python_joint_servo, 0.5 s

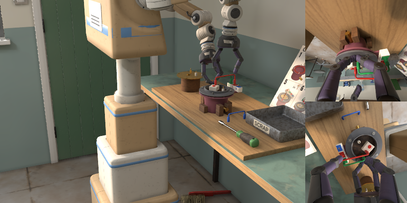R joints 100 10 -111 90 -70 13 8, 383 -125 189, -6 1 -100, -95 31 6, 57, tips 0 -42 146, 0 32 146. L joints 78 3 -107 73 -40 13 -33, 363 -64 122, -14 -55 -82, 97 -26 1, 0, tips 0 6 144, 0 -4 145. Torso joints 625. Base. Camera -451 -1400 591, 35 87 -34, 93 -37 -1
right.servo_j([1.741, 0.172, -1.944, 1.568, -1.222, 0.219, 0.145])
right.gripper.move(0.057)
right.move_thumb(0.000, -0.042, 0.146)
right.move_index(0.000, 0.032, 0.146)
left.servo_j([1.366, 0.051, -1.869, 1.266, -0.707, 0.228, -0.580])
left.gripper.move(0.000)
left.move_thumb(0.000, 0.006, 0.144)
left.move_index(0.000, -0.004, 0.145)
torso.move(0.625)
base.move(0.000, 0.000, 0.000)

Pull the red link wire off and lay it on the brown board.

right.servo_j([1.741, 0.188, -1.933, 1.642, -1.216, 0.172, 0.581])
right.gripper.move(0.020)
right.move_thumb(0.000, -0.019, 0.146)
right.move_index(0.000, 0.016, 0.146)
left.servo_j([1.355, 0.041, -1.878, 1.250, -0.707, 0.229, -0.582])
left.move_thumb(0.000, -0.016, 0.132)
left.move_index(0.000, 0.030, 0.122)
